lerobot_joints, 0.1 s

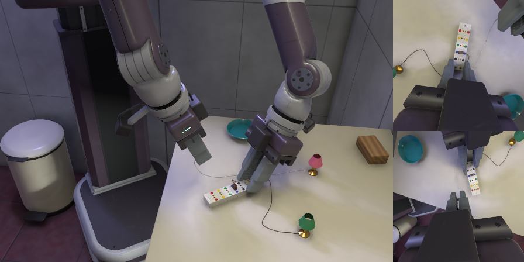R joints -14 72 -3 84 -128 -29 62, 530 12 84, 5 40 -91, 100 -9 2, 9. L joints 0 84 12 42 35 48 -115, 581 95 22, -1 -43 -90, -100 0 1, 24. Torso joints 813. Camera 1012 -239 551, -71 36 -61, 45 89 1
{"right_j1.pos": -13.7, "right_j2.pos": 71.7, "right_j3.pos": -3.3, "right_j4.pos": 83.7, "right_j5.pos": -127.8, "right_j6.pos": -28.7, "right_j7.pos": 61.6, "right_grip.pos": 9, "left_j1.pos": 0.1, "left_j2.pos": 83.7, "left_j3.pos": 12.1, "left_j4.pos": 41.9, "left_j5.pos": 34.8, "left_j6.pos": 48.4, "left_j7.pos": -115.1, "left_grip.pos": 25, "t1.pos": 812.9}

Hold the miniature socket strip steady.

{"right_j1.pos": -13.7, "right_j2.pos": 71.7, "right_j3.pos": -3.3, "right_j4.pos": 83.7, "right_j5.pos": -127.8, "right_j6.pos": -28.7, "right_j7.pos": 61.6, "right_grip.pos": 0, "left_j1.pos": 0.1, "left_j2.pos": 84.6, "left_j3.pos": 11.9, "left_j4.pos": 41.3, "left_j5.pos": 34.9, "left_j6.pos": 48.1, "left_j7.pos": -115.1, "left_grip.pos": 15, "t1.pos": 813.0}
